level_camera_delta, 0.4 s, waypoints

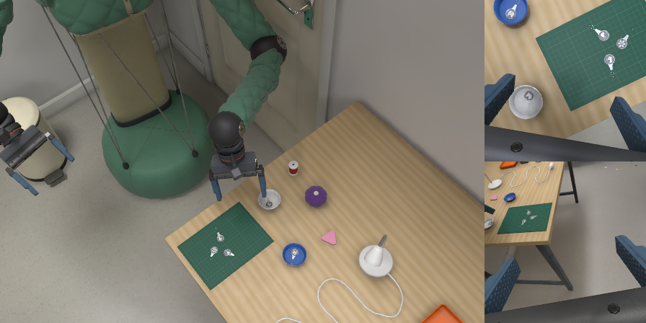R -572 1092 655, 67 51 -54, -64 3 -77, 110. L -103 1218 645, 10 92 -37, -99 11 1, 110. Camera 1347, -7 85 52, 100 8 0

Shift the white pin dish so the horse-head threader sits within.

done
